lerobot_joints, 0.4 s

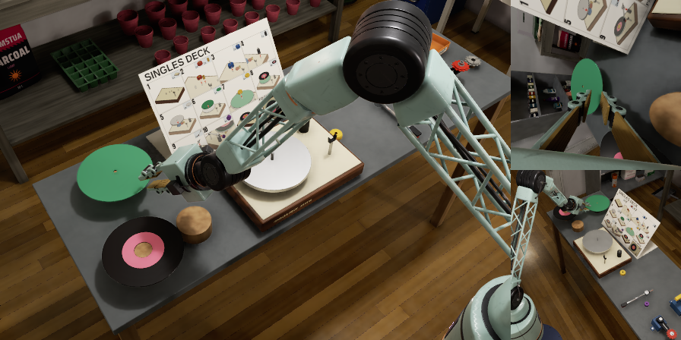R joints -36 40 109 32 -21 69, 865 523 129, 71 28 -65, -60 -24 -76, 26. Torso joints 159. Camera 0 806 1207, 52 -38 -76, -58 -81 1
{"j1.pos": -35.8, "j2.pos": 40.3, "j3.pos": 108.9, "j4.pos": 32.1, "j5.pos": -20.8, "j6.pos": 68.5, "grip.pos": 15, "t1.pos": 158.9}

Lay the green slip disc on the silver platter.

{"j1.pos": -35.3, "j2.pos": 41.0, "j3.pos": 108.4, "j4.pos": 28.0, "j5.pos": -20.7, "j6.pos": 71.8, "grip.pos": 15, "t1.pos": 158.9}
